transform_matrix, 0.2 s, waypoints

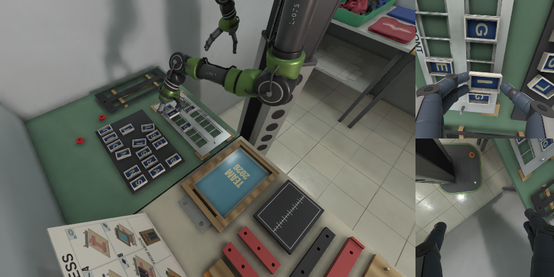R 79 -221 1037, 22 0 -98, 98 0 22, 126, tips 0 -75 146, 12 74 147, -12 74 147. L 355 27 901, 1 -11 -99, 88 47 -4, 49, tips 0 33 145, 12 -33 147, -12 -33 147. Base. Camera 336 647 1534, -14 -57 -81, -98 19 4
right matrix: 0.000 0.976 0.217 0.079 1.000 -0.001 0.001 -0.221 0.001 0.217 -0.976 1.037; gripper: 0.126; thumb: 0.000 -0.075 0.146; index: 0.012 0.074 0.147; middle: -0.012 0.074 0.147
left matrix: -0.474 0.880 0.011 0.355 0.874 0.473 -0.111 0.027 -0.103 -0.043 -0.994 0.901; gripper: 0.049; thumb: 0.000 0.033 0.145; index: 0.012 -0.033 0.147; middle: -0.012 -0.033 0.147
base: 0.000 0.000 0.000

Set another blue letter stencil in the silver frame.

right matrix: 0.000 0.975 0.222 0.080 1.000 0.000 0.000 -0.221 0.000 0.222 -0.975 1.037
left matrix: -0.489 0.872 0.003 0.339 0.866 0.485 -0.120 0.027 -0.106 -0.056 -0.993 0.889; gripper: 0.035; thumb: 0.000 0.021 0.143; index: 0.012 -0.021 0.145; middle: -0.012 -0.021 0.145
base: 0.000 0.000 -0.001
